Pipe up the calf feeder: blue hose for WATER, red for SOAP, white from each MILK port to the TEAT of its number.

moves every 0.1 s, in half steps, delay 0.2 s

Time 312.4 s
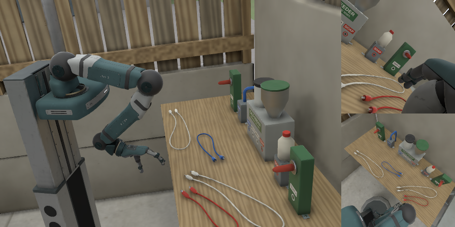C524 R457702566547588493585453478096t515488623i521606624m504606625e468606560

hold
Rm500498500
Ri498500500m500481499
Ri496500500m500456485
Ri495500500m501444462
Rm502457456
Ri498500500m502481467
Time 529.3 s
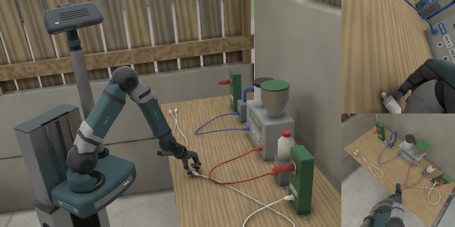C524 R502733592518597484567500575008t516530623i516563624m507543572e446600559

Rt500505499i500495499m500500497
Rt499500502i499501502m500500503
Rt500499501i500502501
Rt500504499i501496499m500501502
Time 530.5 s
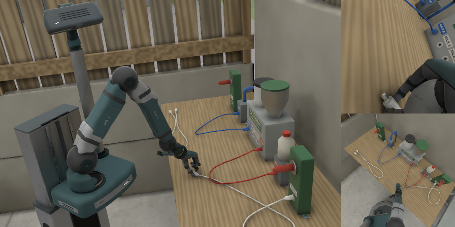C524 R502733592518597484567500575003t515534624i516560625m507543566e446600559

Ri502487496m500501497
hold
hold
R499498498
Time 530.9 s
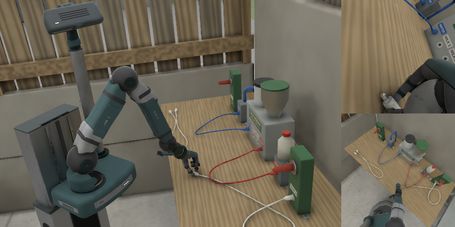C524 R502733592518597484567500575003t515534624i516560625m507544563e446600559

hold
hold
R504502503504506503500
R510502506508512507500
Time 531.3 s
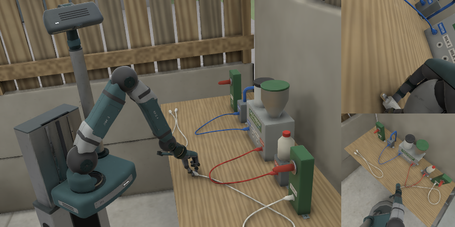C524 R502732592518597484567500574003t515534624i516560625m507544563e446600558

R514500511512520510500
R518500514513526513500
R520500513516528514500
R518500514517528512500
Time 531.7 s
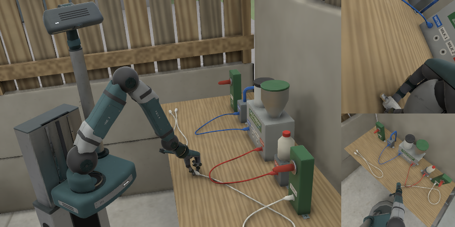C524 R504733594509599490576500565003t515534624i516560625m507544563e447601559

R518500514519528511500
R518502514519530511500
R517502512519528511500
R517502512520528508500
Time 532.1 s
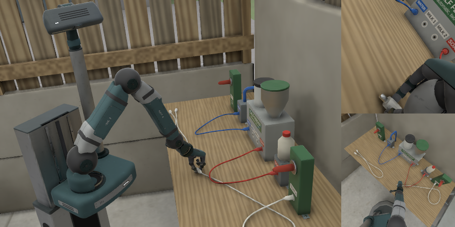C524 R508733598499600502589500546003t515534624i516560625m507544563e449602559

R515502513521528507500
R516502514521528505500
R516502514521526505500
R515504513522526505500t503513496m500501500
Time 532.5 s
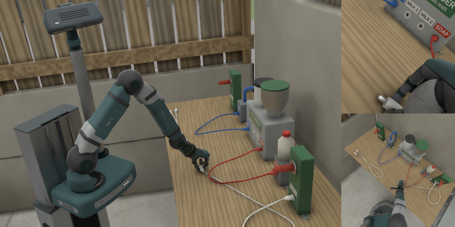C524 R512732602495598520597500524003t515534624i516560625m507544563e450604560

R515504513524526504500
R518502514525526501500
R519502515525526501500
R517504516527524500500
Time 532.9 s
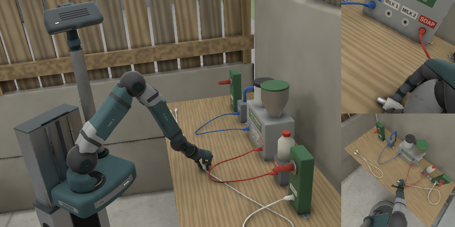C524 R515733605498593536600500507004t515534624i516560625m507545563e453607561

R517504516528522497500
R518504518528522497500
R518504518530520497500
R519506520531520496500
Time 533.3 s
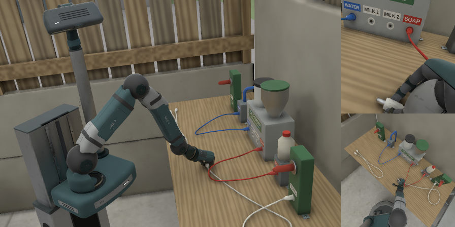C524 R520733610507583556599500488004t516534624i516560625m507545563e455610563

R520506519530518494500
R520506519530516494500
R521506521531514491500
R522506522532512489500
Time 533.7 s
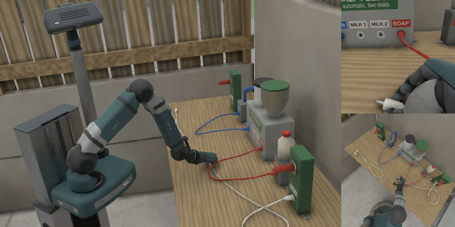C524 R524733614517570570597500476004t516534624i516560625m507545563e459617566

R525506523532510489500
R522506522533510490500
R518506518527506491500
R513504513519504493500
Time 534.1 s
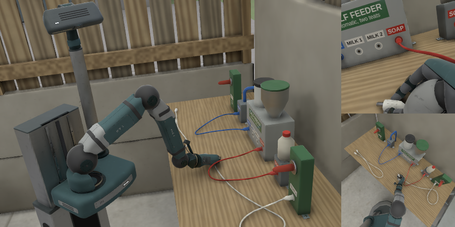C524 R530734620528547584595501468004t516534624i516560625m507545563e464627570

R508504507511502495500
Rt501515495i502486495
hold
hold
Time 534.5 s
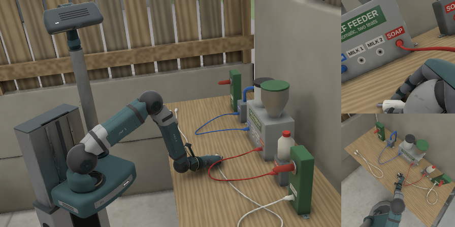C524 R531734622530540586594500467004t516534624i516560625m507545563e465631571

hold
R500498500
R500484500t502522492i503479492
R500468500t503526490i504475489
R499452498t503526489i504474488
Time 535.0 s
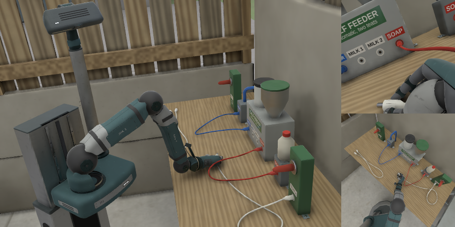C524 R531733622530541586594500467003t516534624i517560625m507545563e465630571

R500442500t503526489
R500444500i505474488
R500450500
R500470500
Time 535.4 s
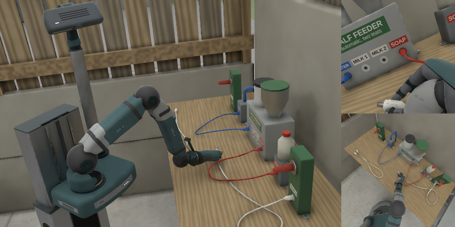C524 R531723622530541586594500467003t515535624i516560625m507545563e461621568

hold
hold
hold
hold
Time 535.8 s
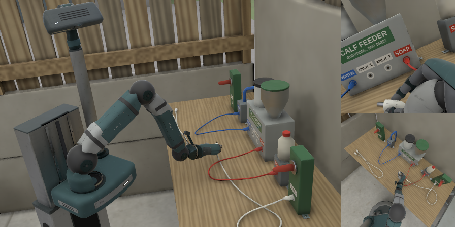C524 R531718622530541586594500467003t515535624i516560625m507545563e459618567

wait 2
R505500502506504508500
R511500504512508516500
R516498505518510522500
R519500506521512525500
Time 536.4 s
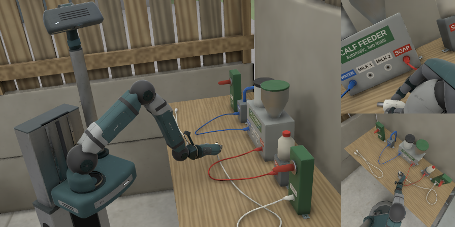C524 R532718622530539587594505465003t515535624i516560625m507545563e459618567

R521500505522514527500
R522500505520514528500
R521500505520516528500
R521500505522516527500
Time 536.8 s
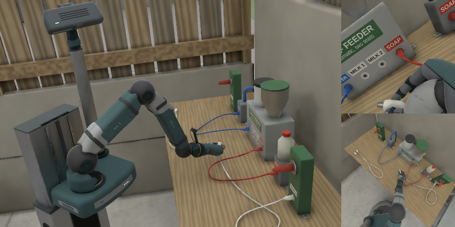C524 R537717624532530590586531459003t515535624i516560625m507545563e459617567

R521500505521518525500
R521500505520518526500
R521500505520518526500
R521498505520518526500
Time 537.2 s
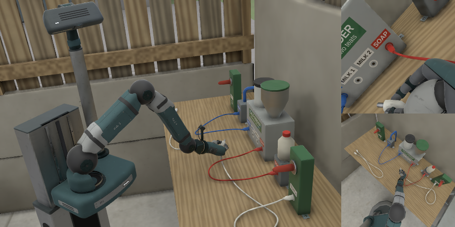C524 R541717625537523590574551456003t515535624i516560625m507545563e459618567

R521498507518520527500
R520498508518520527500
R519500506520522526500
R521500505520522526500
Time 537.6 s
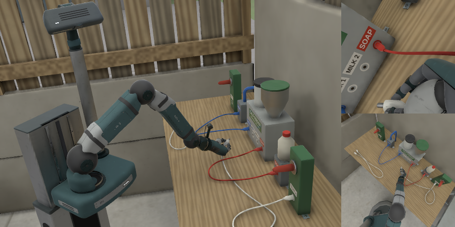C524 R546717627547519586552573456003t515535624i516560625m507545563e459618568

R521498507517522525500t505526489
R520498508517522525500
R520498508517524525500
R520498508515524526500
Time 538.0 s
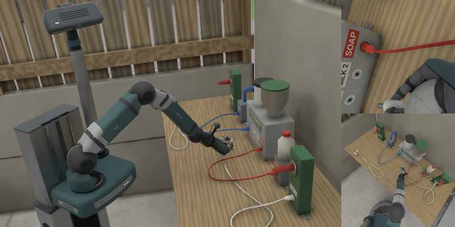C524 R550717629556517581532585459003t515535624i516560625m507545563e459619569

R521500507514524524500
R527502509513524522500
R536508509512522519500
R544516507510520515500
